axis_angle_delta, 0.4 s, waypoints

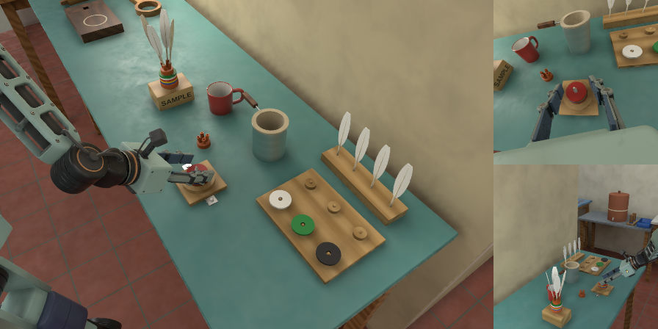R 347 405 71, 50 59 -63, 76 -65 0, 61. Base. Camera 504 -118 693, -5 65 -75, 100 7 0

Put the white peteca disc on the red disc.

position: 7.6 -2.2 3.0; rotation: -0.06 -0.01 -1.00 8.6; gripper: 6.3
base: 0.0 0.0 0.0
